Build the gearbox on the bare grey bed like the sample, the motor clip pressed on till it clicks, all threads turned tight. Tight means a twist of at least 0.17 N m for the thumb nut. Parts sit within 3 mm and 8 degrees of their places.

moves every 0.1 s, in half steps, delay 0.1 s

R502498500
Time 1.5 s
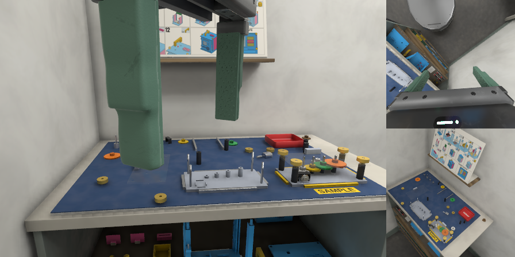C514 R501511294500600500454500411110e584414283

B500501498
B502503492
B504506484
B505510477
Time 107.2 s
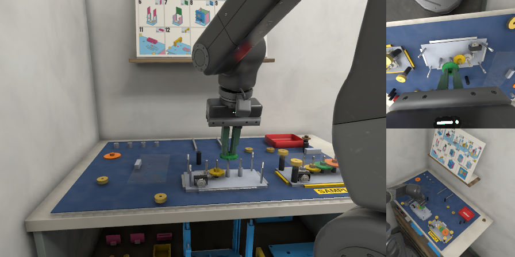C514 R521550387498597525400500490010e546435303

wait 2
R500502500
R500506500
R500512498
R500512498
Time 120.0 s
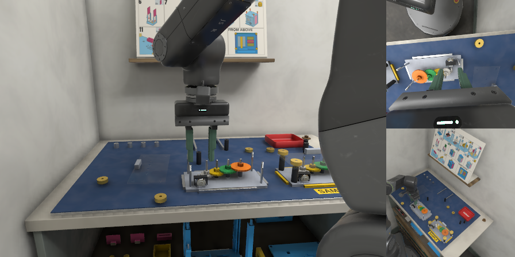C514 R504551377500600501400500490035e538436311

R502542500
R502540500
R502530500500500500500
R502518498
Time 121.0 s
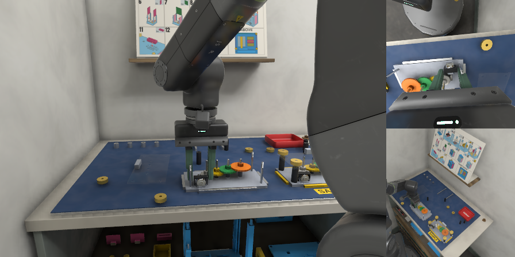C514 R504561377500600500400500490035e533438317

R502500498
hold
R502500500500500500497
hold
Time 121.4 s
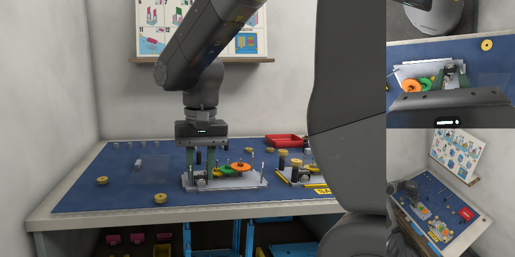C514 R504561377500600500400500490032e533438317

hold
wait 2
R500494500
R500490500
hold
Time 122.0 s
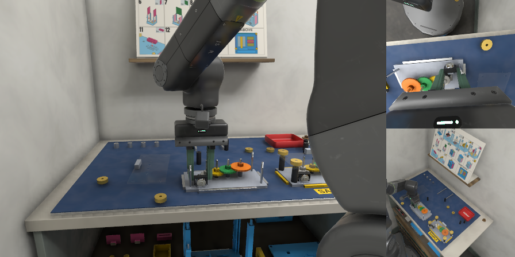C514 R504561377500600500400500490030e533438317

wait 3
R502500498
hold
R502500498
hold
R502498498
hold
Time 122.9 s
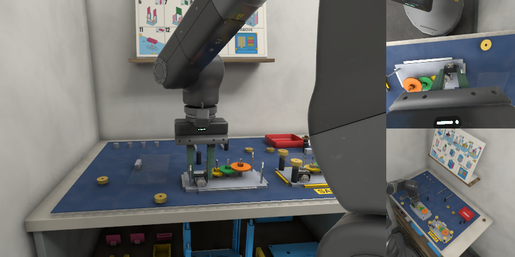C514 R504560377500600500400500490030e534438317

R502498498500500500490
R502496500500500500490
R502492500500500500490
hold
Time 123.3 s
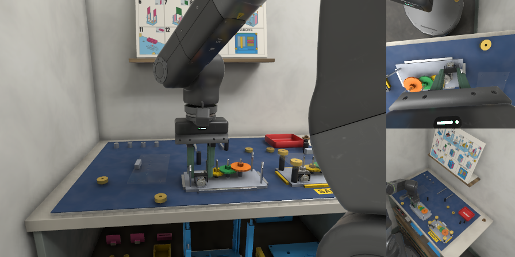C514 R504560377500600500400500490030e534438316

hold
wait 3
R500502498500498500500
R500506498500494500500
R500510500
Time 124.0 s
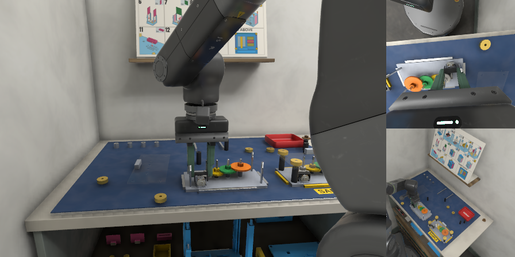C514 R504559377500600500401500490029e534438316

R500512500
hold
hold
hold
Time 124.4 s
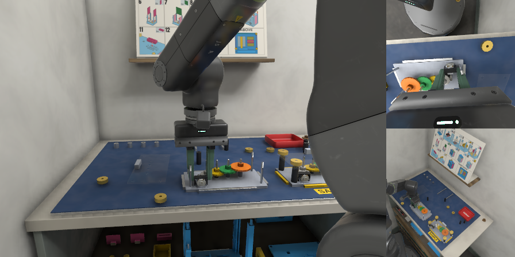C514 R504561377500600500401500488029e533438317

R502500498500500502510
R502502498500500502505
R502500500500500500500
hold
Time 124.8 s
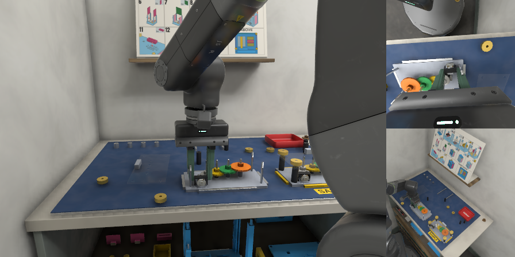C514 R504561377499600500401499488033e533438317

R500498500
R500486498
R500476498
R502476500
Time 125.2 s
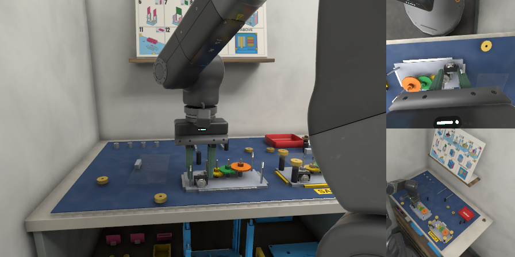C514 R504560377500600500401500488034e534438317

R502484500
hold
hold
R500500500500500500465
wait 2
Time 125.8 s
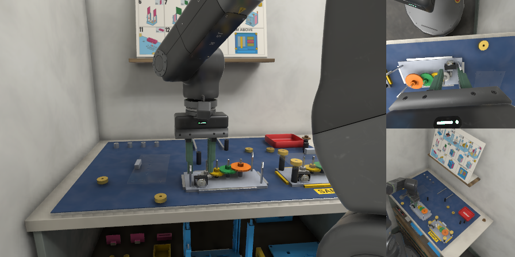C514 R504557377500600500401500488034e535437315

hold
hold
hold
hold
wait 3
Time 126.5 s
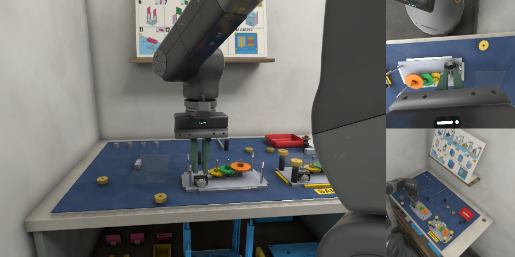C514 R504557377500600500401500488001e535437315

R502500498
R503504492
R504510488
R503516490
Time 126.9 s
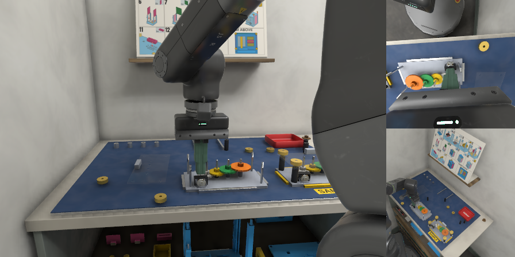C514 R504558376500600500401500488000e535437315

R501520494
R500522498
R500530498
R502538498
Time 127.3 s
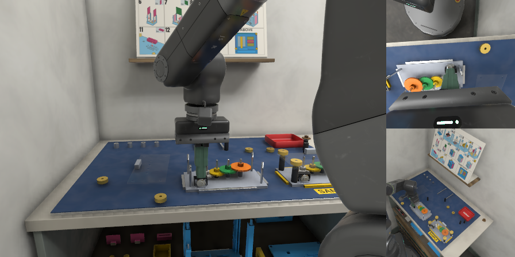C514 R505559376500600501401500487000e535437315

R502544498
R500544498
hold
hold
R500542498
